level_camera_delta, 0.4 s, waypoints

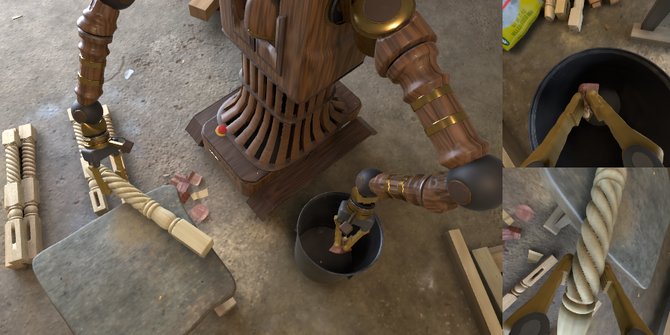R -371 917 407, 13 82 -55, -50 -43 -75, 41. L 251 988 264, -19 86 -47, -93 0 38, 4. Camera 1266, 0 90 45, 100 0 0

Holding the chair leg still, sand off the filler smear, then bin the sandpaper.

R500501500499500500537 L500500500500500501544
